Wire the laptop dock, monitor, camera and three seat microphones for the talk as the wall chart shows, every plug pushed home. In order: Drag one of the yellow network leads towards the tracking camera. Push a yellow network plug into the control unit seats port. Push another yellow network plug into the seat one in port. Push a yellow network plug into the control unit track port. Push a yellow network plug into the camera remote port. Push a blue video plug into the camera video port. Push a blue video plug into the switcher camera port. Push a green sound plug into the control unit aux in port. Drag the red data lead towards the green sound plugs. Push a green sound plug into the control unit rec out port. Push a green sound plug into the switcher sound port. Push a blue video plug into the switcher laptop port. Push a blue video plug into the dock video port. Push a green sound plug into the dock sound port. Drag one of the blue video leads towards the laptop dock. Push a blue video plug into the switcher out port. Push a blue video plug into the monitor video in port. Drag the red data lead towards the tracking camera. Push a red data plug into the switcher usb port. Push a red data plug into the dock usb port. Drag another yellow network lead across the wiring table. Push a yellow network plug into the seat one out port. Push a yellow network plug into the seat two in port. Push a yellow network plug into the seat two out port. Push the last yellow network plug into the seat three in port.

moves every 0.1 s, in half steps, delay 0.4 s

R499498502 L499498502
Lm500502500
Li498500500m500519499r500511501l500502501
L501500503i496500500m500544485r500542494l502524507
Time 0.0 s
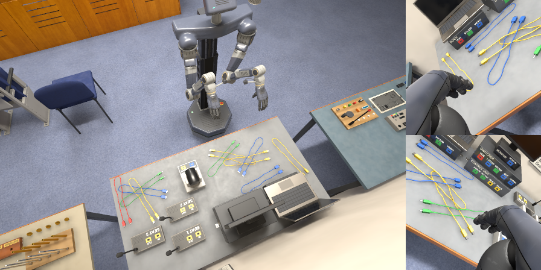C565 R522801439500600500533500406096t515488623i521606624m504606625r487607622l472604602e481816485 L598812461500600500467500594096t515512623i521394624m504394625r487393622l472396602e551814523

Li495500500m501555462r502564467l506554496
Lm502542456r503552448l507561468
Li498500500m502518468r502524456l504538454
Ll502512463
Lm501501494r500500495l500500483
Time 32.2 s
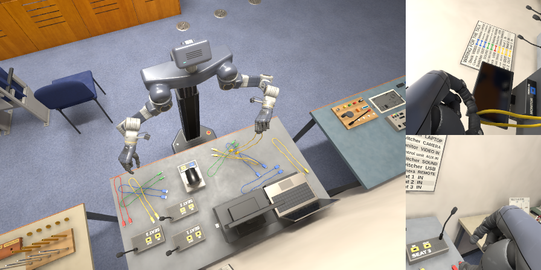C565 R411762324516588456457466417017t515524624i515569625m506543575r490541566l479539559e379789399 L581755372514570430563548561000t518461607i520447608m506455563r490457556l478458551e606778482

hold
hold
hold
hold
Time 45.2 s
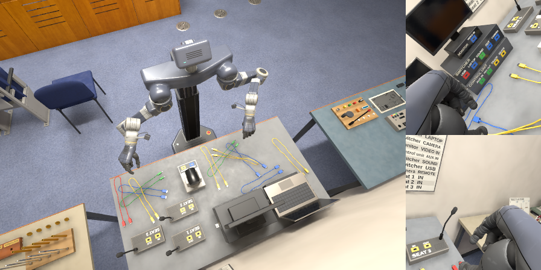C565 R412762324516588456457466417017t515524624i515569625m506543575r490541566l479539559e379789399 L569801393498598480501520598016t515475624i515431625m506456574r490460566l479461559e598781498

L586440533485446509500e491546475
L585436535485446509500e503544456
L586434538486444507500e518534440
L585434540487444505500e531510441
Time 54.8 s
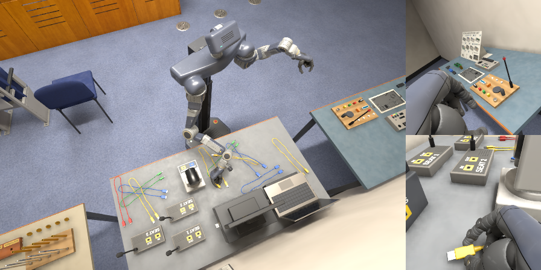C565 R526866325520579442405500467000t512536623i524558625m506543569r490540561l479540555e478821407 L670762491533588467406534497017t515476624i515431625m506456574r490460566l479461559e615785558

Rt496502500i500499500m500500501r500500501l500500501
Rt495498500i497501500m500500502
Rt497497499i499502499
Rt498497499i499503499
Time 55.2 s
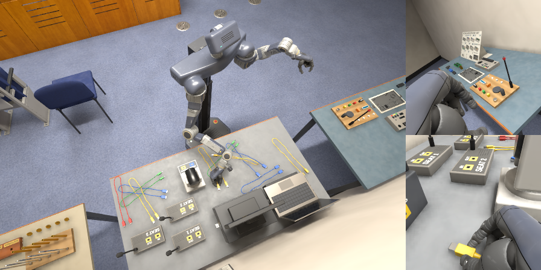C565 R526866325520579442405500467002t518534624i517559625m506544566r490540558l479540553e478821407 L670762491533588467406534497017t515476624i515431625m506456574r490460566l479461559e615785558

Rt499493500i499506500m500500502r500500502l500500501
Rt500494500i499506500m500499503r500500503l500500502
Rt501495501m500499504r500500504
Rt501497501m500499503r500501503l500500502
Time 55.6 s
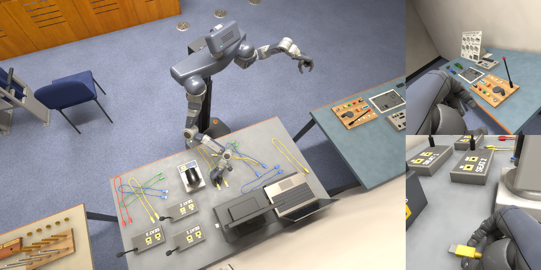C565 R526866325520579442405500467005t514532624i516561626m506543567r490540559l478540554e478821407 L670762491533588467406534497017t515476624i515431625m506456574r490460566l479461559e615785558

Rt501499500m500500502r500500502
Rm500500502r500500502l500500502
Rm500501502
R497494503r500500502l500500502
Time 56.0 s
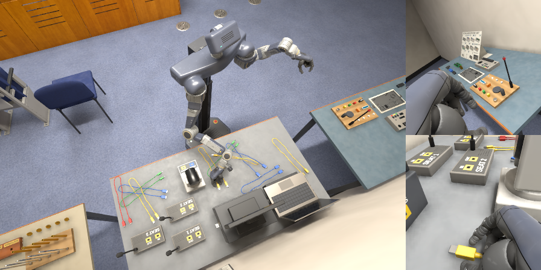C565 R526866325520579442405500467015t514525624i515568625m506542571r490540563l478540555e478821407 L670762491533588467406534497017t515476624i515431625m506456574r490460566l479461559e615785558

R495480512e493500502
R492466517m500501501
R491462519l501499501
R491464519
R492468515
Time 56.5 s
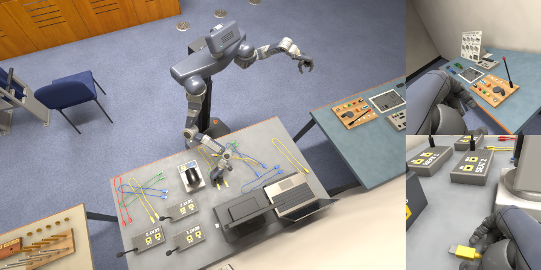C565 R526865326520579442406500467016t515525624i515568625m506543573r490540566l478540558e478821408 L670762491533588467406534497017t515476624i515431625m506456574r490460566l479461559e615785558

R493476510
hold
R496498502
hold
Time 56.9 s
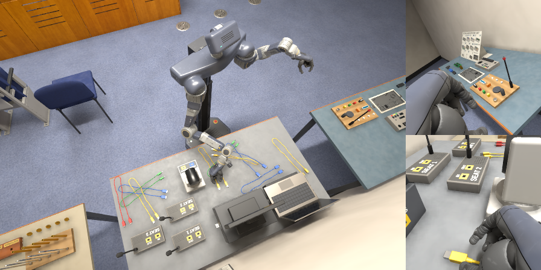C565 R525857330520579442405500467016t515525624i515568625m506544574r490540566l479539559e476822410 L670762491533588467406534497017t515476624i515431625m506456574r490460566l479461559e615785558

hold
R495490506499496499500
R492482512499492499500
R489496512500492500500e485504519
R492514509500494500500
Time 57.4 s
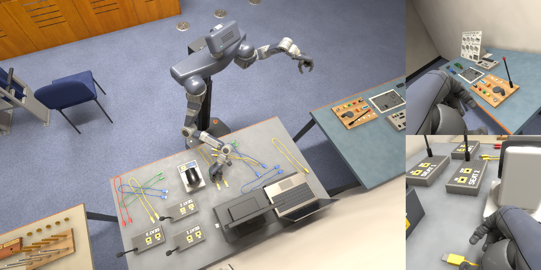C565 R524855331520579442405500467016t515525624i515568625m506544574r490540566l479539559e475823411 L670762491533588467406534497017t515476624i515431625m506456574r490460566l479461559e615785558

R496514504
hold
hold
hold
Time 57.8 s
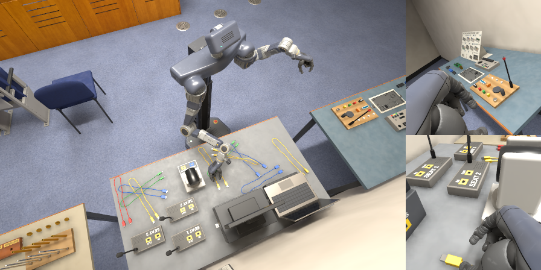C565 R523854332523579443407500463016t515525624i515568625m506544574r490540566l479539559e473824415 L670762491533588467406534497017t515476624i515431625m506456574r490460566l479461559e615785558

R504520487
R510538474
R510540471500500503500
R507532477
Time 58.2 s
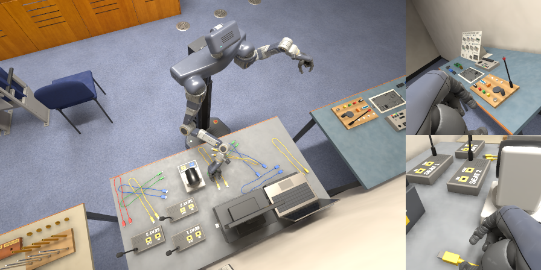C565 R523856333524579443407501462016t515525624i515568625m506544574r490540566l479539559e473824417 L671762491533588467406534497017t515476624i515431625m506456574r490460566l479461559e615785558

R506524484
R504518487
R501510493
hold
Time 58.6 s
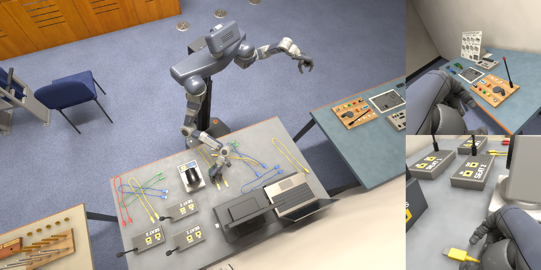C565 R525863328523579443407499462016t515525624i515568625m506544574r490540566l479539559e475822411 L670762491533588467406534497017t515476624i515431625m506456574r490460566l479461559e615785558

hold
Rt500503500i500497500
hold
Rt500503500i500497500
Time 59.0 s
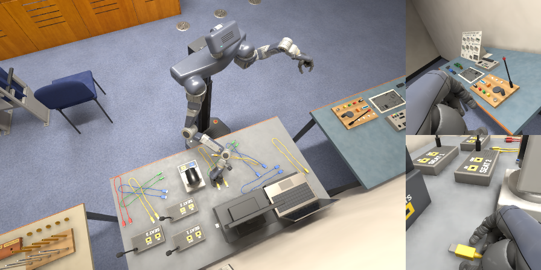C565 R526866325523579443407499462016t515525624i515568625m506544574r490540566l479539559e476822409 L670762491533588467406534497017t515476624i515431625m506456574r490460566l479461559e615785558

Rt500503500i500496500
hold
Rt500503500i500496500
Rt500503500i500496500
Ri500496500
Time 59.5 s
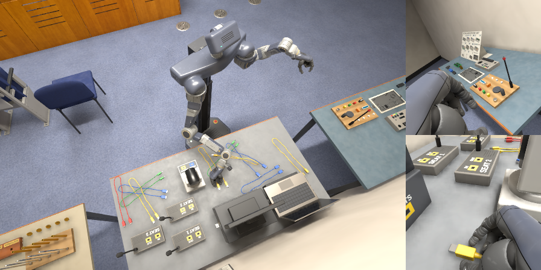C565 R526866325523579443407499462012t515528624i515565625m506544574r490540566l479539559e476822409 L670762491533588467406534497017t515476624i515431625m506456574r490460566l479461559e615785558

Rt500503500i501496500
Rt500499500i500499500
Rt501509498i502491497m500500499r500500498l500500499
Rt502518494i503483493m500500497r500500497l500500497
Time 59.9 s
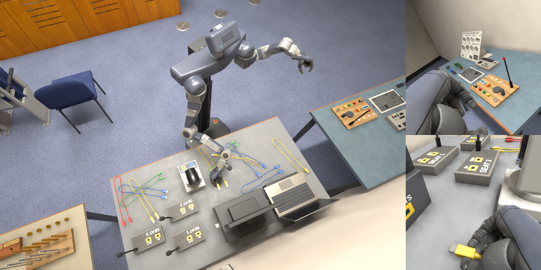C565 R526866325523579443407499462006t515531624i515561625m506544574r490540566l479539559e476822409 L670762491533588467406534497017t515476624i515431625m506456574r490460566l479461559e615785558

Rt503524491i504478490l501500497
Rm500500497r500500497
Ri503478491m500500497r500500497l501501498
Ri504478491m500500497l500500498
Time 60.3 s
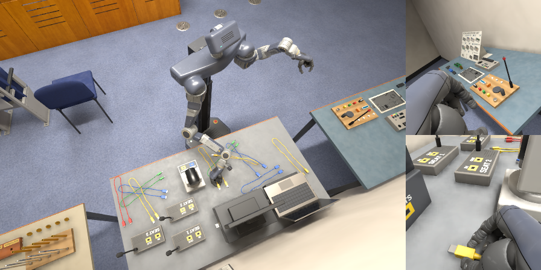C565 R526866325523579443407499462004t515532624i516559625m506544574r490540565l479539559e476822409 L670762491533588467406534497017t515476624i515431625m506456574r490460566l479461559e615785558

Ri502478490m500500497r500500497l500500498
Ri498478489m500500497l500500498
Rt506521492m500500497r499500497l500501498
Rt502512497i502488496m500500499r500500499l500500499
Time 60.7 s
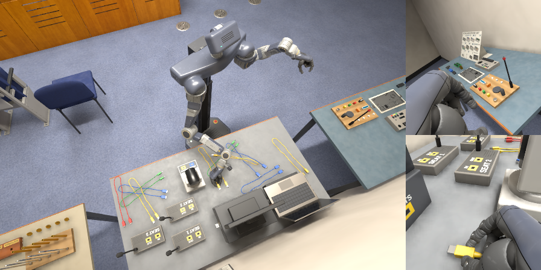C565 R526866325523579443407499462002t515534623i521558625m506544570r491540562l479539555e476822409 L670762491533588467406534497017t515476624i515431625m506456574r490460566l479461559e615785558

Rt499501500i501500501m500500502r500500501l500500501
Rt498499499i501502500m500500502
Rt499498500i501503500
Rt499497499i501503499r500500501
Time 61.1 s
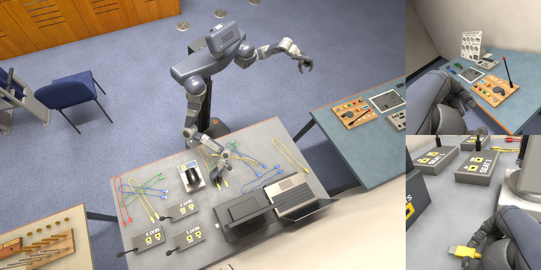C565 R526866325523579443407499462003t515533624i516558625m507544566r490540559l479540553e476822409 L670762491533588467406534497017t515476624i515431625m506456574r490460566l479461559e615785558

Rt500494500i500507500m500500502r500500502l500500502
Rt501492500i499506500r500500503
Rt501495501i498505500m500500505r500501503
Rr500500503l500500502
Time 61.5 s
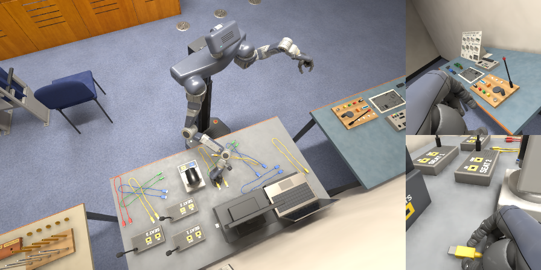C565 R526866325523579443407499462006t514531624i517561625m507544568r490540560l479540554e476822409 L670762491533588467406534497017t515476624i515431625m506456574r490460566l479461559e615785558

Rt501501501m500499503
Rm500500502r499500502l500500502
Rl500500502
R496492504r500500501
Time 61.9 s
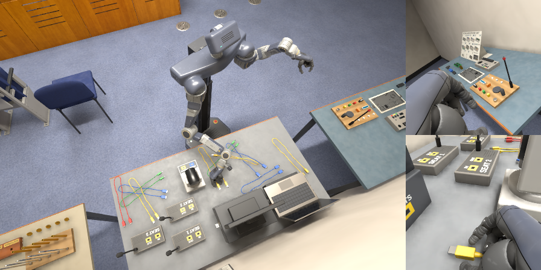C565 R526866325523579443407499462017t515524624i516568625m507544573r491540564l478539557e476822409 L670762491533588467406534497017t515476624i515431625m506456574r490460566l479461559e615785558

R493478510
R492466517e488502511
R490462520e488502511
R491464519
R492470515
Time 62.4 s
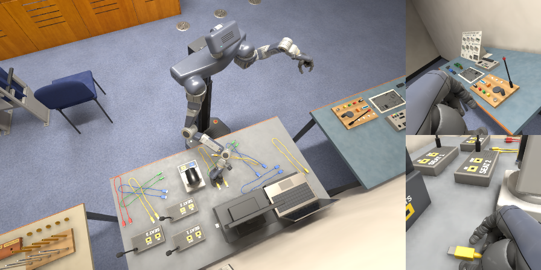C565 R526865326523579443407499462016t515525625i515569625m507544574r490540566l478539559e476822409 L670762491533588467406534497017t515476624i515431625m506456574r490460566l479461559e615785558

R493478510
hold
R499498501
hold
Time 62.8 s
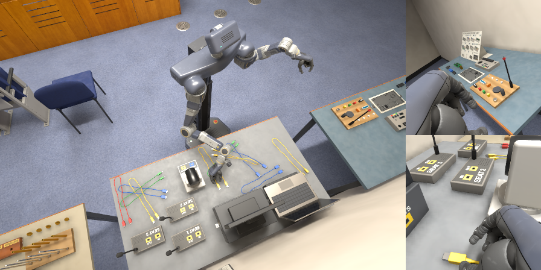C565 R525857330523579443408500462016t515525625i515569625m507544574r490540566l478539559e474823412 L670762491533588467406534497017t515476624i515431625m506456574r490460566l479461559e615785558

hold
R490490508496492502500
R484484515493484505500
R486498512499484501500
R493514502504488496500e487502518
